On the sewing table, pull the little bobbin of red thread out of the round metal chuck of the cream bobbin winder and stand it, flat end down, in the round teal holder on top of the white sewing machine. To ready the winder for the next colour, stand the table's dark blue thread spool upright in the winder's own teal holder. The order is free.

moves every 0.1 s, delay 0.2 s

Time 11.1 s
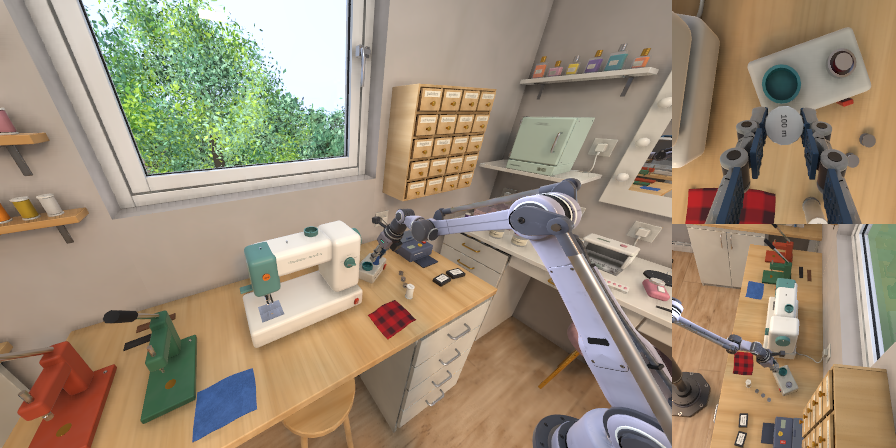C528 R540634436475590536582500557028

hold
R493502509
R486506517
R484511518
R487514515501500500500
R492515509
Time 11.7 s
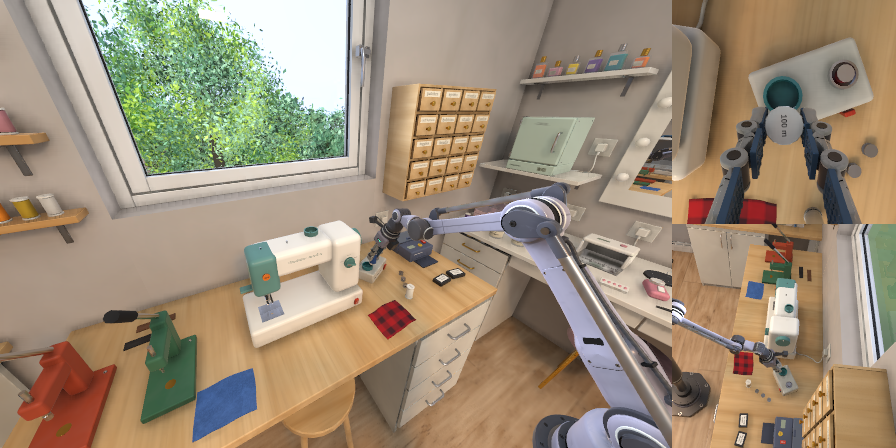C528 R537635440475590535582501557028

R498514503
R500512501
R501508500
R500504500
hold
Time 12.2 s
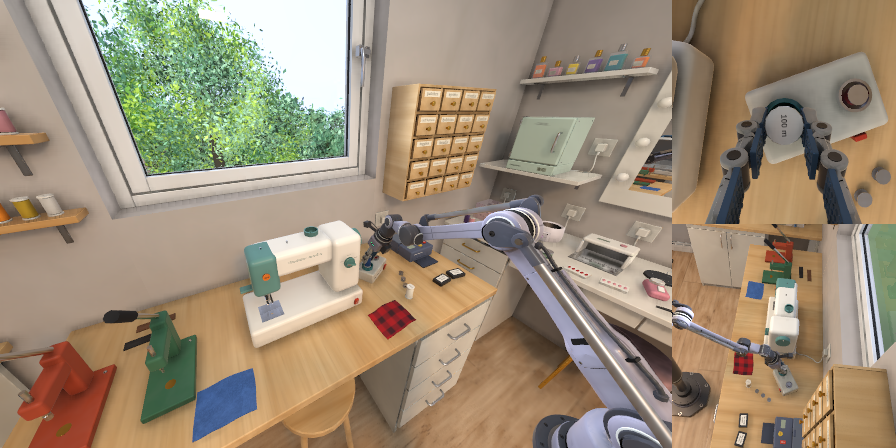C528 R534643444475590536582500557028

hold
R500500500500500500518
hold
hold
hold
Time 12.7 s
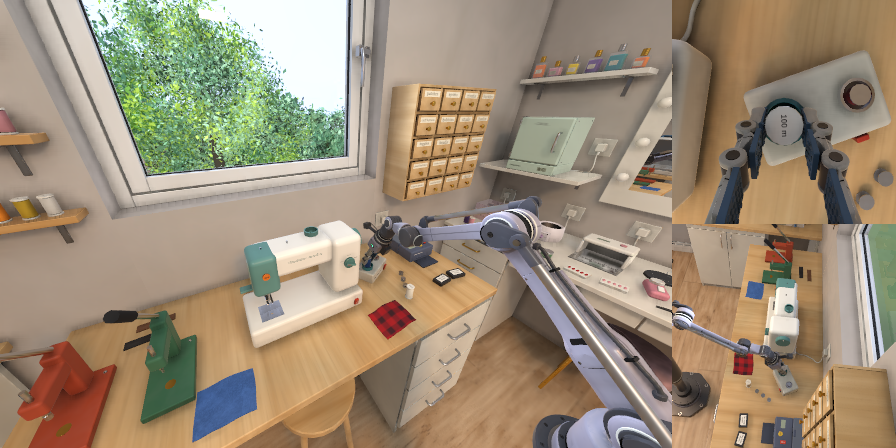C528 R534644444475590536582500557036

hold
hold
R504488494
R509477490501501501500
R515475498503503502500
R519479511504504503497
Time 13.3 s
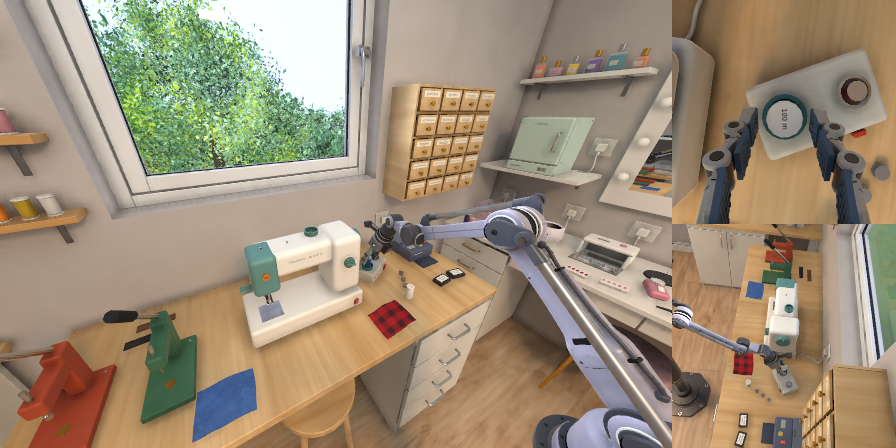C528 R535640443475590536582500557046

R520489526504503503500
R518501536504503502491
R512513535503503502500
R506521529503503502494
R500524520503502501500
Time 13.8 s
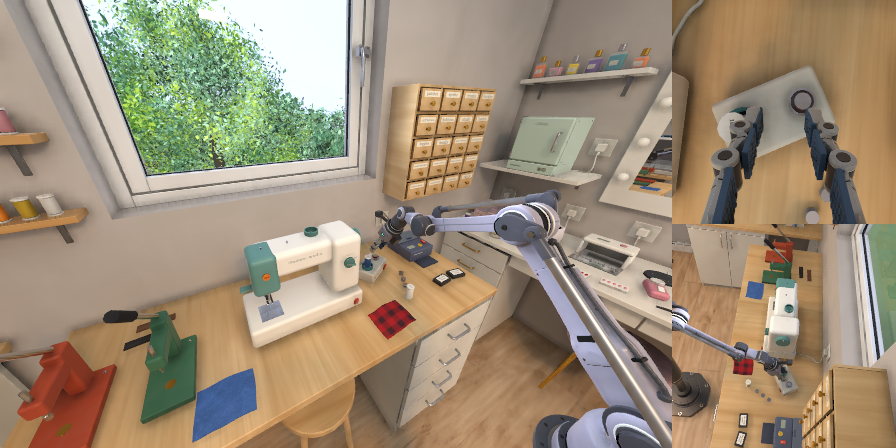C528 R544634454473586544586500552037

R497525512
R497519506
R499512502
R500506500
hold
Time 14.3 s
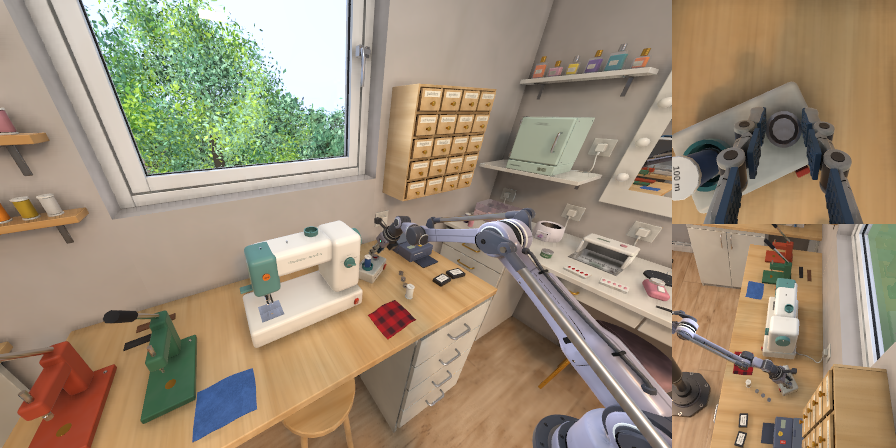C528 R544646462473584547587500550032

hold
R500500500
R500500500500500501484
hold
hold
hold
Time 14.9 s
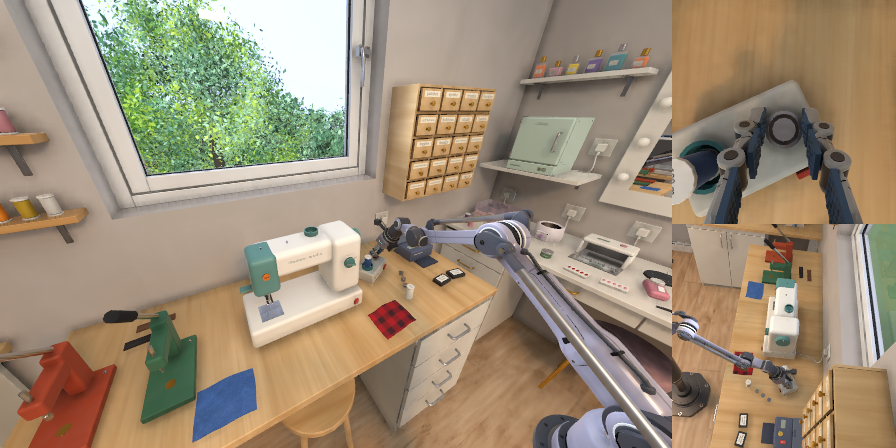C528 R544647462473584547587500550027

R500498500
R500487500
R499473499
R496462495
R492456491501498500500
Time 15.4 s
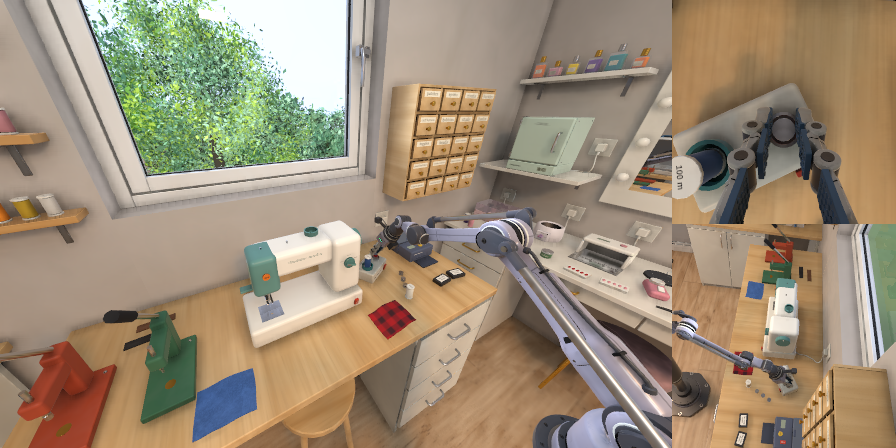C528 R544643462472584547587500550020

R488453488501497500500
R485453485500497500500
R484453484500497500500
R485453484500496500500
R485453484500496500500
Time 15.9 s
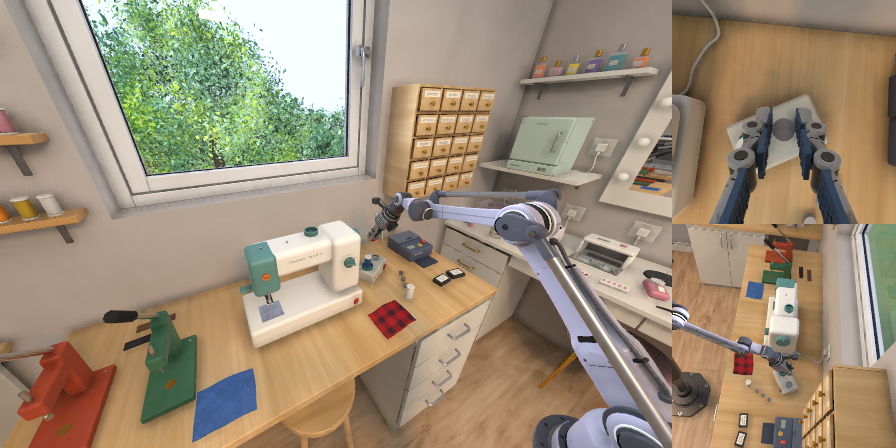C528 R539618456471584546585500553020

R484453483500497500500
R484454483500496500500
R482456482501496501500
R478459479501495501500
R473464475500494500500
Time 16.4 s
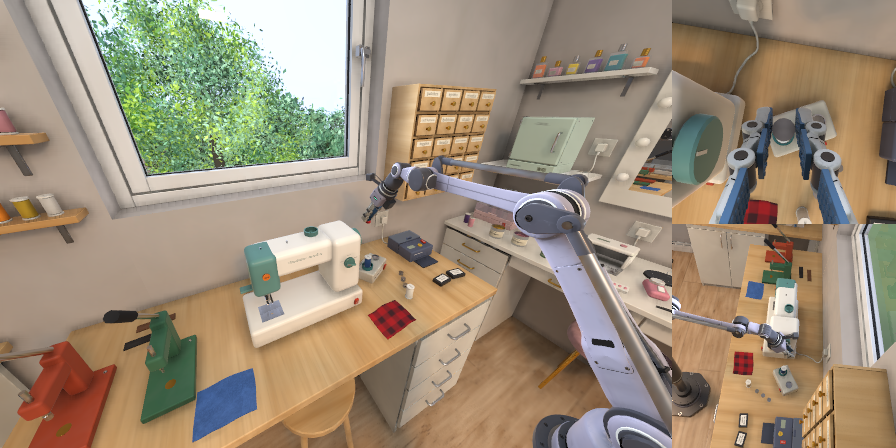C528 R530592447468584543581500559020

R468473471500493500500
R463482469500492501500
R460491468500491501500
R460498467500491500500
R460502466500491500500
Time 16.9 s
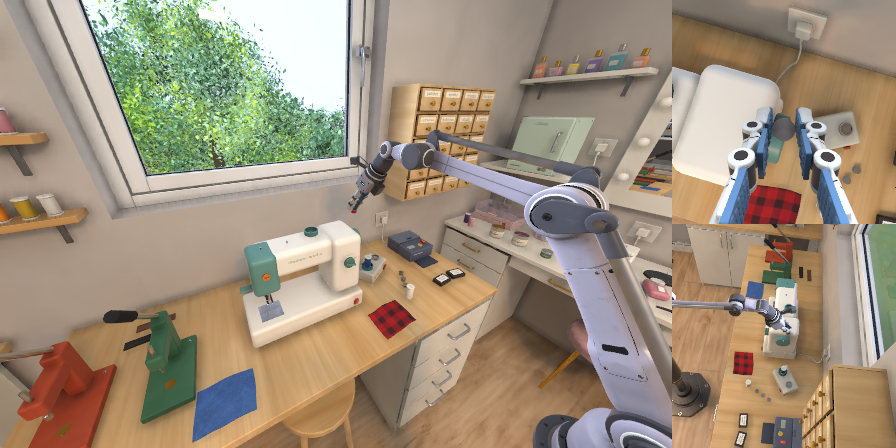C528 R513577432462584539572500569020

R460503467500492500500
R463504470500492500500
R468504474500493500500
R476502480499495500500
R484501487499496500500
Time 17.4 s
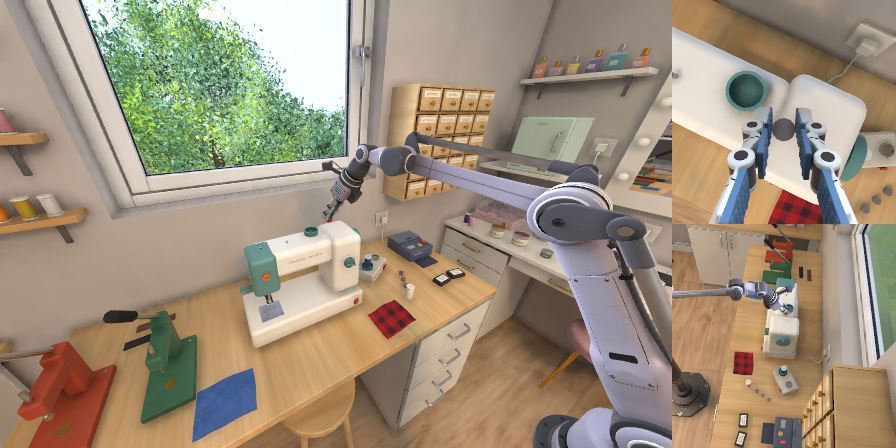C528 R491578415457584534561499579020

R492501494
hold
R500500500
hold
R499500500
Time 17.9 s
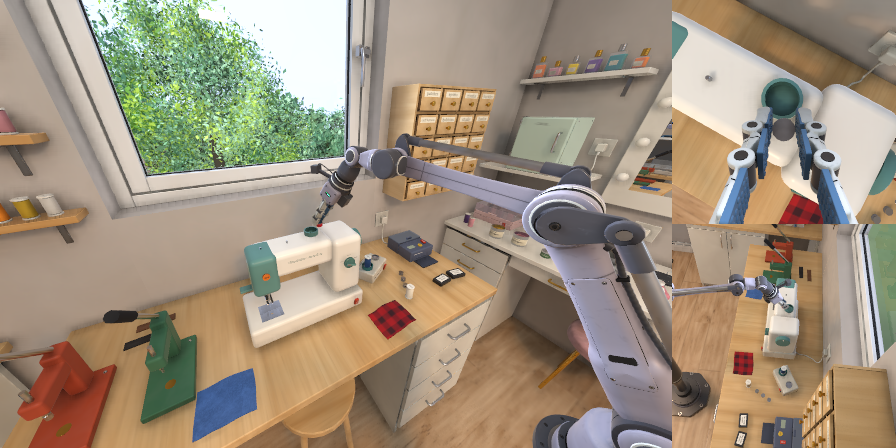C528 R485579410455584531557500582020

R492502504
R485505509
R483508511
R485510509
R491512505501500501500
R497512502
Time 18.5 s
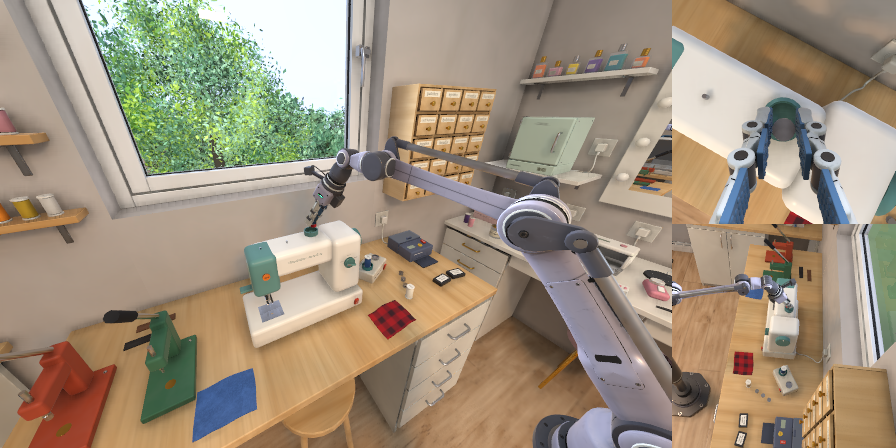C528 R479581413456584531557500582020

R500510500
R500506500
R500503500
hold
hold
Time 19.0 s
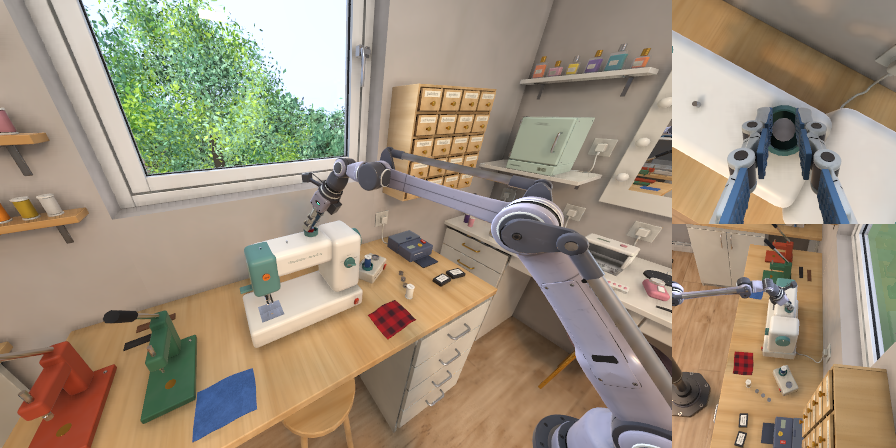C528 R478586414455584531557500582020

R500500500500500500510
hold
hold
hold
R500499500499500499505
R503491498
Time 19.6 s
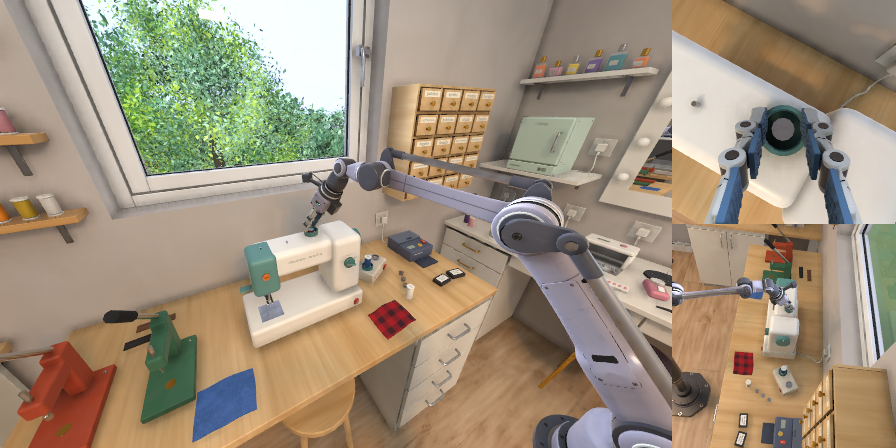C528 R478586414455584531557500582030

R507482495500500500517
R515476490
R522475486500500500518
R523478485
R520482486500500500508
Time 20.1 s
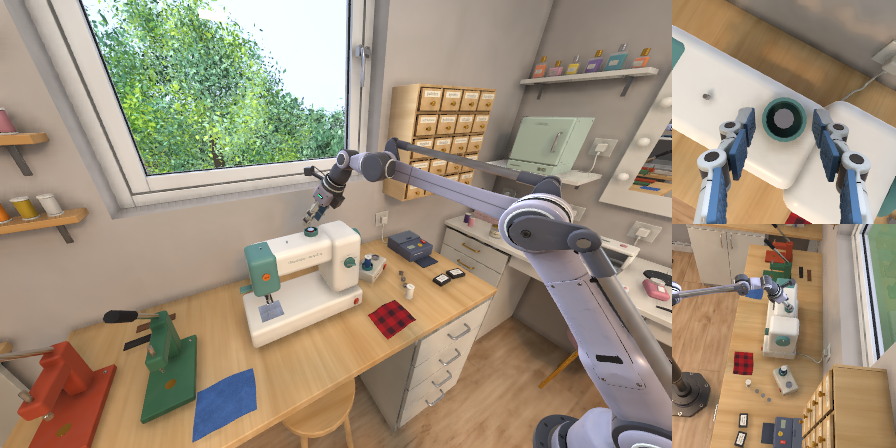C528 R480581413455584531557500582051

R515487489
R510491493
R505496497
R502499499
hold
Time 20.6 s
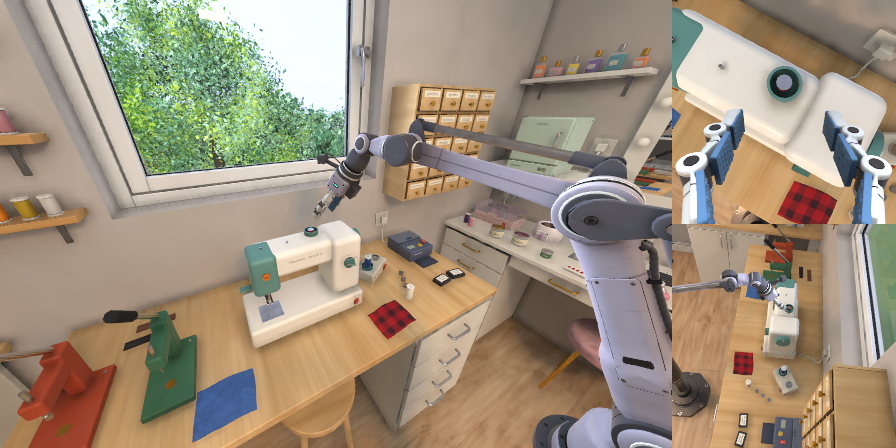C528 R490571405455584531557500582070

hold
hold
hold
hold
hold
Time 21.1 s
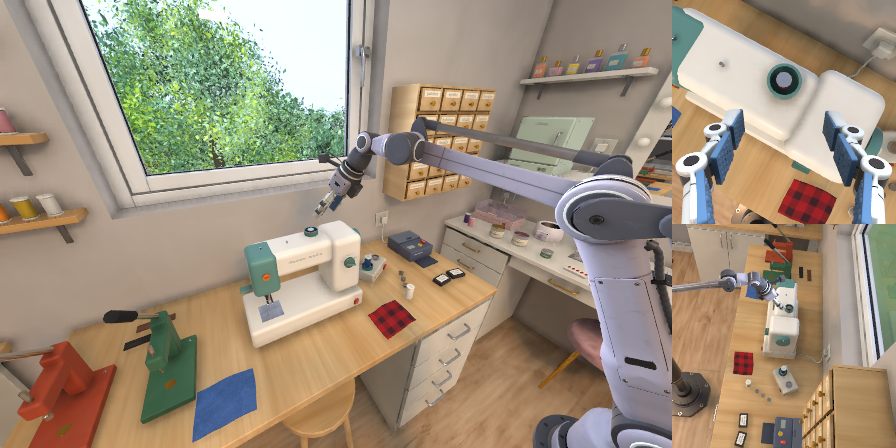C528 R491570405455584531557500582070

hold
hold
hold
hold
hold
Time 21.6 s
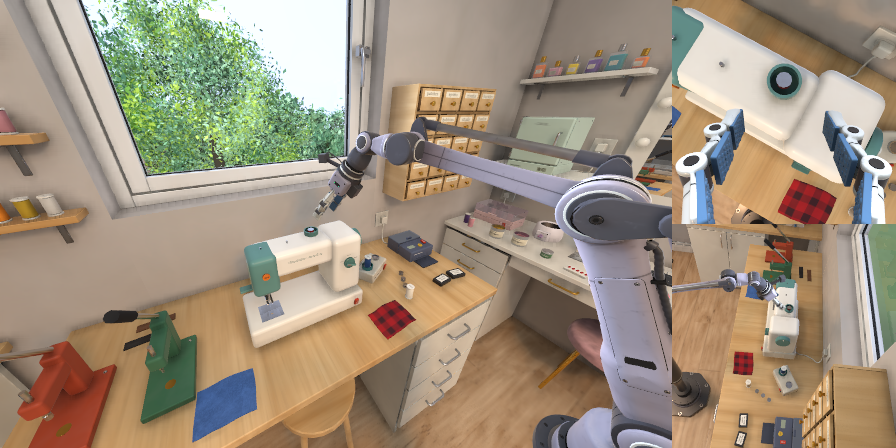C528 R491570405455584531557500582070

done
